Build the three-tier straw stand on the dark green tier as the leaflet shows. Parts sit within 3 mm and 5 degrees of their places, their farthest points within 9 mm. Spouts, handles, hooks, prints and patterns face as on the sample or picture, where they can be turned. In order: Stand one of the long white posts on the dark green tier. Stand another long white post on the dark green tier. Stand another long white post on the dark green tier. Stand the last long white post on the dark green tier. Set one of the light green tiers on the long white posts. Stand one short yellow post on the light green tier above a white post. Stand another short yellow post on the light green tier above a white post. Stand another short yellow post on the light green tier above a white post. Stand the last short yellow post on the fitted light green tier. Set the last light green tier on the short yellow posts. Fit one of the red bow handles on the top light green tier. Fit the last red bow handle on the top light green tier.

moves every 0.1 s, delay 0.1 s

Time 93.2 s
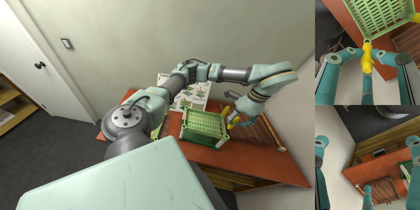C546 R607594237500600500462500592142t500418647i571541647m429541647e615548169 L594605322499600500526500597016t500516645i514492645m486492645e535560357 E567546

L504521495
hold
hold
hold
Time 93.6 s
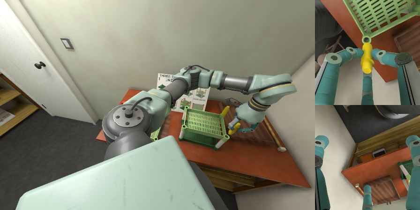C546 R607594237500600500462500592142t500418647i571541647m429541647e615548168 L596610321500600500526500597016t500516645i514492645m486492645e536564356 E567546

hold
hold
L498504498i474517481
L498510498
L498514498
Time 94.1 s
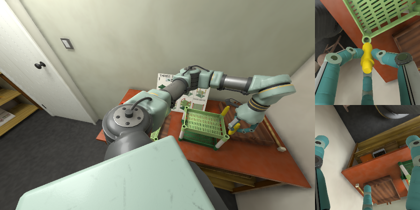C546 R607594237500600500462500592142t500418647i571541647m429541647e615548168 L596612321500600500526500597016t500516645i514492645m486492645e536565356 E567546

L498515498
L499513499
L499512499
L499511500
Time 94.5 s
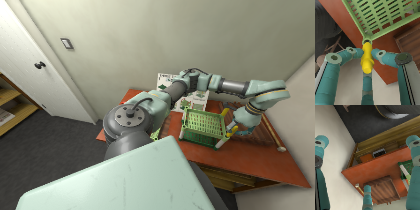C546 R607594237500600500462500592142t500418647i571541647m429541647e615548168 L596617320500600500526500597016t500516645i514492645m486492645e535568356 E567546

L498512500
L498513501
L497514501
L497518502t500478488i473518479m527516481
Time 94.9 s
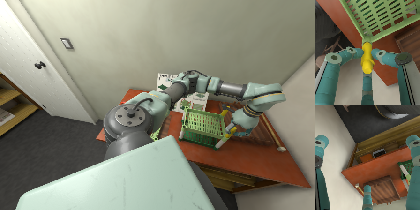C546 R608594237500600500462500592142t500418647i571541647m429541647e616548169 L596620321501600500526500597016t500516645i514492645m487492645e535570356 E567546

L497520502t500475485i470520475m530517477
L498520502t500473482i467521471m533519473
L498517502t500471481i466521469m534520471
L497516502i465520470m534520470
